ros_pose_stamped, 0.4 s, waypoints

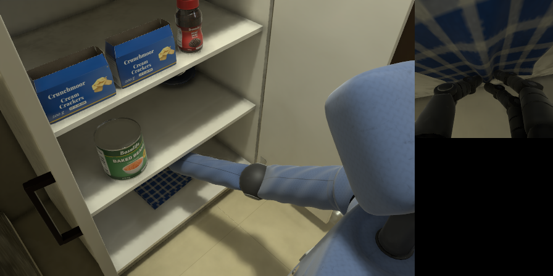R 1155 -208 113, 74 -5 -67, 23 96 18, 12, tips 0 -14 177, 15 29 178, -15 11 178. Camera 40 305 1383, 54 -47 -70, -68 -74 -3
pose: {position: {x: 1.1554, y: -0.2084, z: 0.1135}, orientation: {x: 0.142, y: 0.902, z: 0.034, w: 0.405}}
gripper: {position: 0.0120}
thumb: {thumb_x: 0.0000, thumb_y: -0.0143, thumb_z: 0.1771}
index: {index_x: 0.0152, index_y: 0.0293, index_z: 0.1784}
middle: {middle_x: -0.0152, middle_y: 0.0112, middle_z: 0.1782}

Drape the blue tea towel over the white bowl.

pose: {position: {x: 1.1552, y: -0.2096, z: 0.1100}, orientation: {x: 0.141, y: 0.903, z: 0.029, w: 0.405}}
gripper: {position: 0.0000}
thumb: {thumb_x: 0.0000, thumb_y: -0.0049, thumb_z: 0.1772}
index: {index_x: 0.0152, index_y: 0.0278, index_z: 0.1786}
middle: {middle_x: -0.0152, middle_y: 0.0024, middle_z: 0.1783}
